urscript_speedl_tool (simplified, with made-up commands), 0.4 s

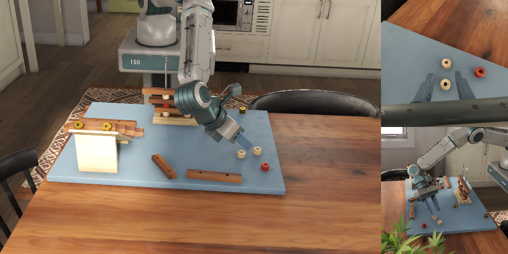R 157 571 971, 63 71 33, 47 -1 -88, 38. Camera 1402, 1 48 88, 100 -3 0

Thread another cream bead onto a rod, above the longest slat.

speedl(in_tool([-0.041, 0.001, 0.041, 0.00, 0.00, 0.00]), a=5)
rq_move(166)
